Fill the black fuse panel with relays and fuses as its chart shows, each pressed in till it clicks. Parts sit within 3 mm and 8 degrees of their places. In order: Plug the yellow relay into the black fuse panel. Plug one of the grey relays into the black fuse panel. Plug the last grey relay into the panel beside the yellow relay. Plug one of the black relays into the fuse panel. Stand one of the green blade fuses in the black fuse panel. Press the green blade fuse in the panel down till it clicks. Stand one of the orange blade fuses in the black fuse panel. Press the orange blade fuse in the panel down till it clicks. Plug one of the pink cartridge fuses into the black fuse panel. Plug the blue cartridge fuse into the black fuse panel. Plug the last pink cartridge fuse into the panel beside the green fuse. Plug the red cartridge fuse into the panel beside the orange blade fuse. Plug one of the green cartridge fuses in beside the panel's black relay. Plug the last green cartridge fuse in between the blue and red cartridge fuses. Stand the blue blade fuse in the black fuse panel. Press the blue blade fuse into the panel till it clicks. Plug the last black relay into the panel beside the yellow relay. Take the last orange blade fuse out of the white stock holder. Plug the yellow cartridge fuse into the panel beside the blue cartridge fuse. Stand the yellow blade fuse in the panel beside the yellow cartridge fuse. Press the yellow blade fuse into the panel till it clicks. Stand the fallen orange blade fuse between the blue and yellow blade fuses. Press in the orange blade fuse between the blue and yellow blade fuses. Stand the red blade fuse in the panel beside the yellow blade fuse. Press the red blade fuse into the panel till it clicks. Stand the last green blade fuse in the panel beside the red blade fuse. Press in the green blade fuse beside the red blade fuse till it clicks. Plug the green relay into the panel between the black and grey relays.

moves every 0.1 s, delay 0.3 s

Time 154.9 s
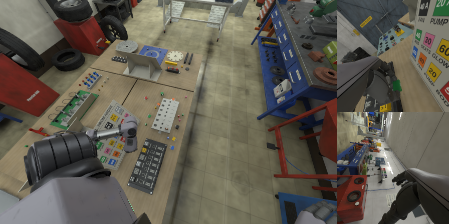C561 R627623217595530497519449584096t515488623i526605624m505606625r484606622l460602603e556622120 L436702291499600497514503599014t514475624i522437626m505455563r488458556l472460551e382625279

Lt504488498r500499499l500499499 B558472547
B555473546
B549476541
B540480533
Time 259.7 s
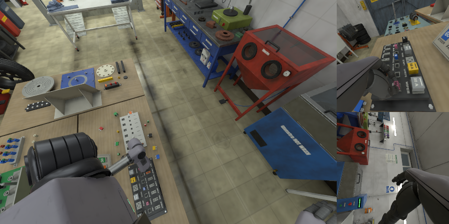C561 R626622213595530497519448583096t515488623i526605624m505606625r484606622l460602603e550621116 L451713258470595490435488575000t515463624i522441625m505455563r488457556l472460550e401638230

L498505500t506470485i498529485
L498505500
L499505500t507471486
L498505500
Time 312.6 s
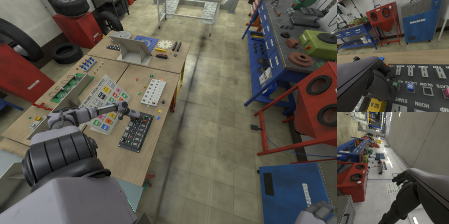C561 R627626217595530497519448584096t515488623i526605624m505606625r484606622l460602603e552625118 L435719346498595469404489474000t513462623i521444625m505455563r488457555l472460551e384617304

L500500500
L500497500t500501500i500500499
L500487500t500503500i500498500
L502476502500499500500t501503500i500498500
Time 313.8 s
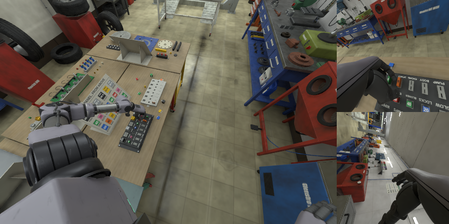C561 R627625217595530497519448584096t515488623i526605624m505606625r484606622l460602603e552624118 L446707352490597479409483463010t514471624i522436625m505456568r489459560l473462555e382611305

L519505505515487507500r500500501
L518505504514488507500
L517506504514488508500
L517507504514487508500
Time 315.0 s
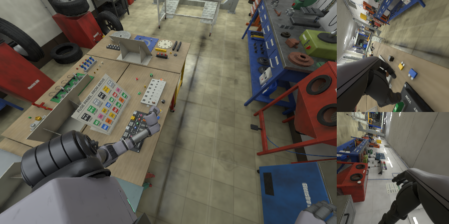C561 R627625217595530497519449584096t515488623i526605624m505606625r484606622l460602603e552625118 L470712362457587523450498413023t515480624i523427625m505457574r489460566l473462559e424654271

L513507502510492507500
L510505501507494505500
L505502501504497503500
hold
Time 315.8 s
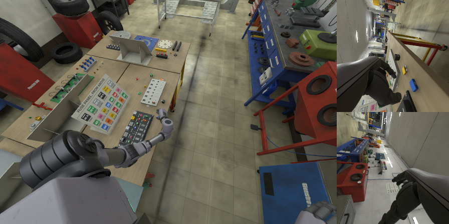C561 R627625217595530497519448584096t515488623i526605624m505606625r484606622l460602603e552624118 L479716364436570531470514406023t515480624i523427625m505457574r489460566l473462559e449656272

hold
L500509499
L500518498
L500523498501501499500
L500522499
L500519500500500500500
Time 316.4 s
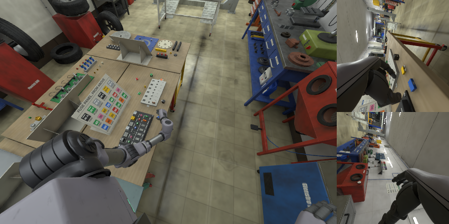C561 R627625217595530497519449584096t515488623i526605624m505606625r484606622l460602603e552624118 L479719364436570531470514406023t515480624i523427625m505457574r489460566l473462559e449656273

L500514500
L500509500
L500506500
hold
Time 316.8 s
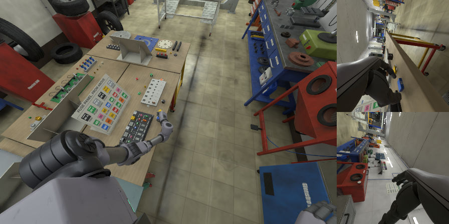C561 R627625217595530497519448584096t515488623i526605624m505606625r484606622l460602603e552624118 L479727363436570532469515406023t515480624i523427625m505457574r489460566l473462559e452655275

hold
Lt503500500
Lt503496500i500503500
Lt502495500i499504500
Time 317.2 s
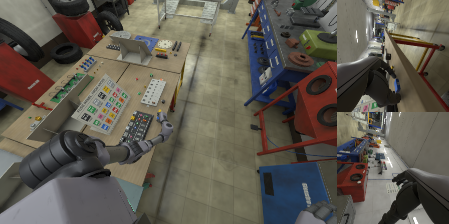C561 R627626217595530497519448584096t515488623i526605624m505606625r484606622l460602603e552624118 L479729363436570532469515406023t513480624i523427625m505457574r489460566l473462559e454654276

hold
Lt502495500i499504500
Lt502495500i499504500
Li499504500
Lt502495500i500505500
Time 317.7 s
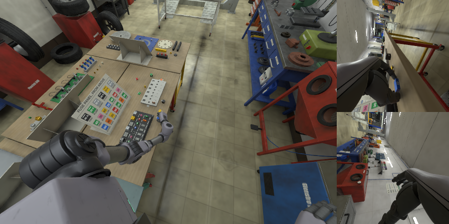C561 R627626217595530497519448584096t515488623i526605624m505606625r484606622l460602603e552624118 L479729363436570532469515406019t513478624i522431625m505457574r489460566l473462559e454654276

Lt502499500i500501500
Lt502495499i500505498m500500499r500500499l500500499
Lt502491498i499509497m500500497r500500497l500500497
Lt502489497i499511496
Li499510497m500500497r500500497l500500498
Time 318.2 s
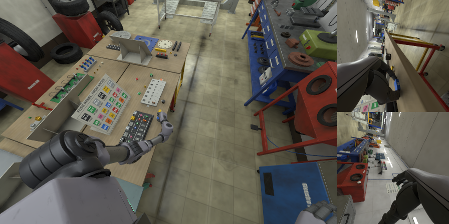C561 R627625217595530497519448584096t515488623i526605624m505606625r484606622l460602603e552624118 L479729363437570532469515406014t513474625i522434626m505457574r489460566l473462559e454654277

L499500500t502489497i499511497m500500497r500500497l500500498
L499498499t502493499i499507499m500500497l500500498
L499491499t502496499i500504499m500500497r500500497l500500498
L500481500i500505499m500500497r500499498l500499498
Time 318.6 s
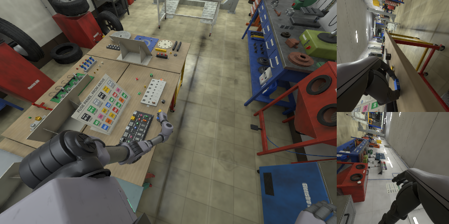C561 R627625217595530497519448584096t515488623i526605624m505606625r484606622l460602603e552624118 L479729363437571532469515406013t513473624i522435625m505457571r489460563l473462556e454654276

L501470500m500499498l500499499
L501459500t501495499m500499500l500499500
L500456500t501494499i500506498
L500458500t500493499i499507498m500500499r500499499l500499499
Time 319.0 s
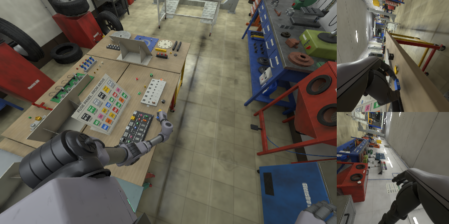C561 R627625217595530497519449584096t515488623i526605624m505606625r484606622l460602603e552624118 L479723363437571532469515406014t514474624i522434625m505457566r488459559l473462553e451655275

L500471500t500491499i499508498m500500498r500499498
L500487500t501490498i499509498l500499498
Lt502492498i500508498m500499498r500499498
Lt502496499i500504499m500500499r500500499
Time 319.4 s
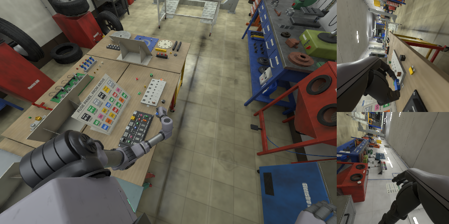C561 R627625217595530497519448584096t515488623i526605624m505606625r484606622l460602603e552624118 L479706363437571532469515406014t513474624i522435625m505456566r488458558l472461553e446656270

L500500501m500500501r500500501l500500501
Lm500501502r500501502
Li500505499m500500502r500501502l500501502
hold
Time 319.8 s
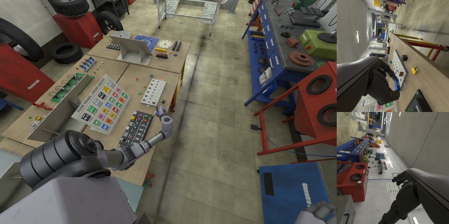C561 R627625217595530497519449584096t515488623i526605624m505606625r484606622l460602603e552624118 L479704363437571532469515406014t513474624i522434626m505455564r488457556l472460552e445656269

hold
L501500501 B499504499
B498515498
L499499501 B495530497
B493544496
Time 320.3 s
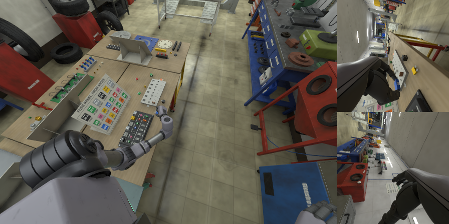C561 R627625217595530497519448584096t515488623i526605624m505606625r484606622l460602603e552624118 L479704363437571532469515406014t514474624i522434626m505456566r488458559l473461554e445656269

B491553495
B490557494
B490557494
B492549494
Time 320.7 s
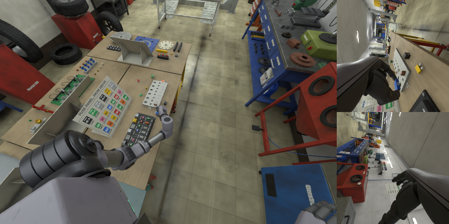C561 R623623217595530497519449584096t515488623i526605624m505606625r484606622l460602603e548621119 L475701364437570532469515406014t514474624i522434626m505456566r488458559l473461554e442653270

B494537496
B496523497
hold
hold
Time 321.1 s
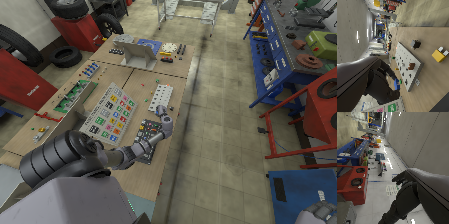C561 R624625218595530498519448584096t515488623i526605624m505606625r484606622l460602603e550624119 L475704364436570532470515406014t514474624i522434626m505456566r488458559l473461554e443656270

hold
hold
Lt500496499m500500501r500500501
hold
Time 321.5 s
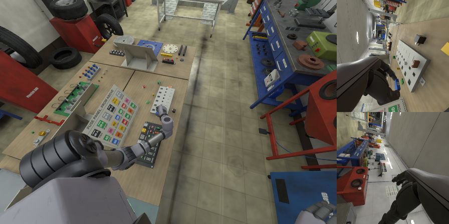C561 R626623217595530497519448584096t515488623i526605624m505606625r484606622l460602603e550622118 L477702363437571532470515406014t514474624i522434626m505456566r488458559l473461554e444654269

hold
L499500494497502498500t501493499i500506498
L498499488493505496500t501489498i499510497m500500499r500500499l500500499
L495500480489507495500m500500498r500499498l500499498
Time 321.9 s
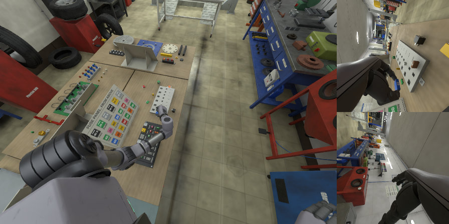C561 R625623217595530497519449584096t515488623i526605624m505606625r484606622l460602603e550622118 L477702363437571532470515406014t513474624i522435626m505456567r488458559l473461554e443654269

L495499477487508494500t502487497i499512496m500500497
L495499474485509493500t503485496i499515495r500499498
L495499474485510493500t504483495i499517494l500500499
L494498474486510493500t504480494i499519493m500499499
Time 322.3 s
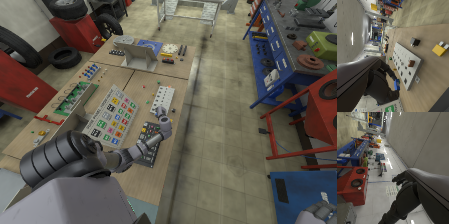C561 R625623217595530497519448584096t515488623i526605624m505606625r484606622l460602603e550622118 L476702359442576529465508407013t512473624i522435625m505456566r488458558l472461553e439655266

L494498473486510492500t504478493i498522491r500500499
L494498473485510492500t505476492i498524490
L495498474485511493500
L495498474485511493500
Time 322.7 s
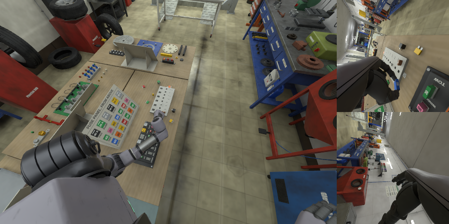C561 R625623217595530497519448584096t515488623i526605624m505606625r484606622l460602603e550622118 L474702348453586519452494413012t512472624i522435625m505455563r488457557l472460551e429654259

L495499473486510494500l500499500
L495499473485510494500
L495498473485511493500
L494498473485511493500
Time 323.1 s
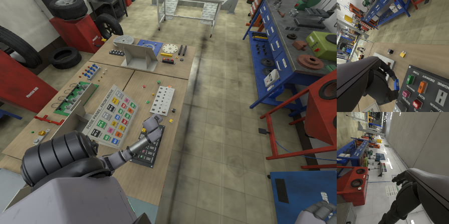C561 R625623217595530497519449584096t515488623i526605624m505606625r484606622l460602603e550622118 L473702336465594507437482424012t511472623i522436625m505455563r488457556l472460551e417652257

L494499472485511494500
L496499473485510494500t508476492
L496499474485510494500
L495500474485510494500
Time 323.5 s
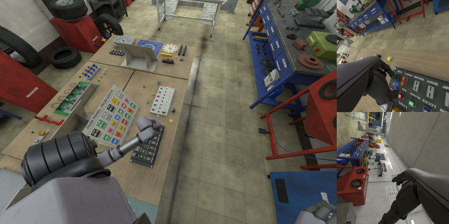C561 R625623217595530497519448584096t515488623i526605624m505606625r484606622l460602603e550622118 L471701325473596494426476438012t511472624i522436625m505455563r488457556l472459551e405647258

L494500473484511494500
L494501473484510494500
L494501473484510494500
L495501474485510494500
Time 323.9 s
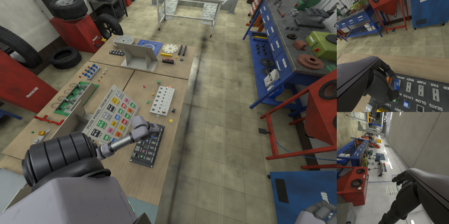C561 R625623217595530497519448584096t515488623i526605624m505606625r484606622l460602603e550622118 L470701312479595478415471456012t512472624i522436625m505455563r488457556l472459551e394642264

L494501474485510493500
L493502475484509493500
L492503475484509494500
L492505475484509493500
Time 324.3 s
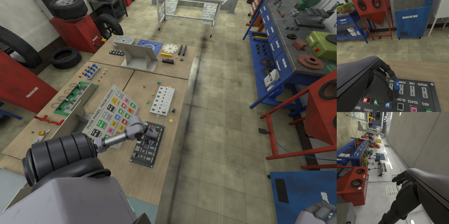C561 R625623217595530497519449584096t515488623i526605624m505606625r484606622l460602603e550622118 L468701298482590459406472479012t512472624i522436625m505455563r488457556l472459551e387636270

L492508476485509493500
L492514479486507493500
L494518483488506494500
L496519490493503497500
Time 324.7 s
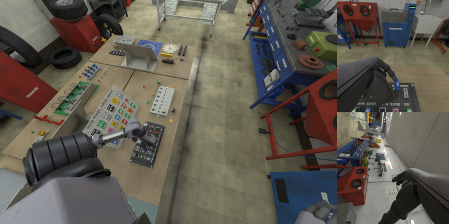C561 R625623217595530497519448584096t515488623i526605624m505606625r484606622l460602603e550622118 L465701287484580443402479498012t512472624i522436625m505455563r488457556l472459551e384632274

L499518497
L500515500500500500500t506479494i498521492
L500512500t506487497i499514496m500500499
Lt506490498i499511497
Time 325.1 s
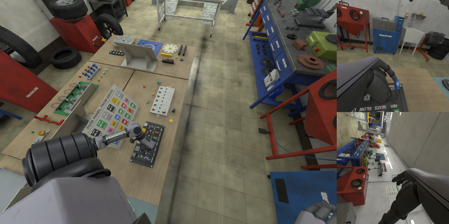C561 R625623217595530497519449584096t515488623i526605624m505606625r484606622l460602603e550622118 L462707279485572432401488509012t512472624i522436625m505455563r488457556l472459551e388636272

Lt504489498
hold
Lt501488497
hold
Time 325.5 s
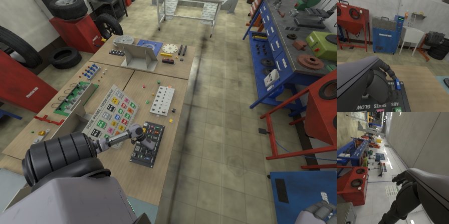C561 R625623217595530497519448584096t515488623i526605624m505606625r484606622l460602603e550622118 L462712278485571432401488510014t515473624i522435625m505455562r488457556l472459551e391638270

hold
hold
hold
hold
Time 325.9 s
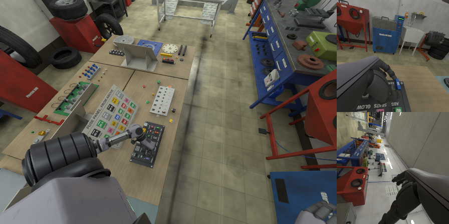C561 R625623217595530497519448584096t515488623i526605624m505606625r484606622l460602603e550622118 L462712279485572432401488509014t515473624i522435625m505455562r488457556l472459551e391638270

L500501499
hold
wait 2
L501500501499501499500
L502500502499502498500
